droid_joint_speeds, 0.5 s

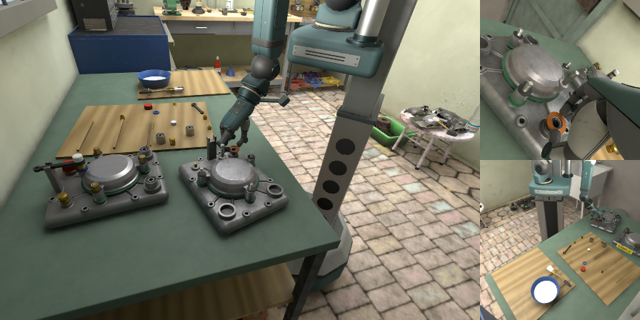R joints -75 52 129 -40 0, 164 433 852, 1 4 -100, 26 96 4, 16, tips 17 25 107, 17 67 109, 6 45 63. Torso joints 747. Base. Camera -133 946 1251, 38 -71 -59, -86 -50 6

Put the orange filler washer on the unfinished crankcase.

[0.00, 0.02, -0.01, -0.01, 0.00, 0.98, -0.002, -0.001, 0.001, 0.000, 0.000, 0.000, 0.000, 0.000, 0.000, 0.000, 0.000, 0.000, 0.000]
